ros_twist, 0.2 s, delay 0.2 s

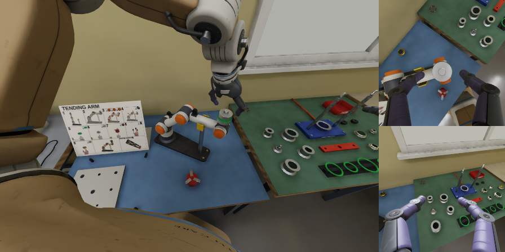R 530 -342 447, 85 15 -51, 17 -99 0, 66, tips 0 -42 146, 0 41 147. L 470 55 379, 38 -14 -92, -33 -94 0, 72, tips 0 45 146, 0 -44 147. Base. Head 24 47. Camera 91 30 663, 62 28 -73, 41 -91 0

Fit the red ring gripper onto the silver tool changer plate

right_twist: {linear: {x: 0.000, y: 0.000, z: 0.000}, angular: {x: 0.00, y: 0.00, z: 0.00}}
right_gripper: {position: 0.066}
right_thumb: {thumb_x: 0.000, thumb_y: 0.000, thumb_z: 0.000}
right_index: {index_x: 0.000, index_y: 0.000, index_z: 0.000}
left_twist: {linear: {x: -0.113, y: 0.031, z: -0.017}, angular: {x: 0.04, y: 0.07, z: -0.02}}
left_gripper: {position: 0.072}
left_thumb: {thumb_x: 0.000, thumb_y: 0.000, thumb_z: 0.000}
left_index: {index_x: 0.000, index_y: 0.000, index_z: 0.000}
cmd_vel: {linear: {x: 0.000, y: 0.000}, angular: {z: 0.00}}
head: {pan: 0.00, tilt: 0.00}
